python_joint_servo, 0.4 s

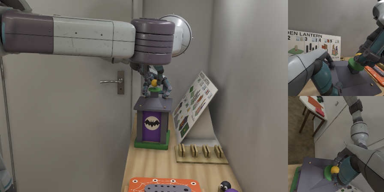R joints 95 5 -89 77 113 -60 -68, 616 298 1117, 19 14 -97, -61 79 -1, 24, tips 22 36 153, 34 80 154, 9 79 154. L joints 85 73 -98 90 145 -39 -22, 641 367 1022, -21 -66 -72, -96 29 0, 38, tips 23 -17 144, 23 -96 142, 9 -54 93. Torso joints 562. Base. Camera 335 -972 1414, 17 95 -27, 98 -17 2
right.servo_j([1.656, 0.094, -1.558, 1.347, 1.972, -1.049, -1.188])
right.gripper.move(0.024)
right.move_thumb(0.022, 0.036, 0.153)
right.move_index(0.034, 0.080, 0.154)
right.move_middle(0.009, 0.079, 0.154)
left.servo_j([1.487, 1.271, -1.717, 1.574, 2.537, -0.679, -0.379])
left.gripper.move(0.038)
left.move_thumb(0.023, -0.017, 0.144)
left.move_index(0.023, -0.096, 0.142)
left.move_middle(0.009, -0.054, 0.093)
torso.move(0.562)
base.move(0.000, 0.000, 0.000)

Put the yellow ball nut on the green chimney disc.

right.servo_j([1.646, 0.092, -1.560, 1.341, 1.966, -1.046, -1.194])
right.gripper.move(0.009)
right.move_thumb(0.024, 0.050, 0.149)
right.move_index(0.033, 0.073, 0.152)
right.move_middle(0.008, 0.073, 0.151)
left.servo_j([1.465, 1.264, -1.709, 1.561, 2.548, -0.674, -0.401])
left.gripper.move(0.033)
left.move_thumb(0.023, -0.021, 0.140)
left.move_index(0.023, -0.095, 0.140)
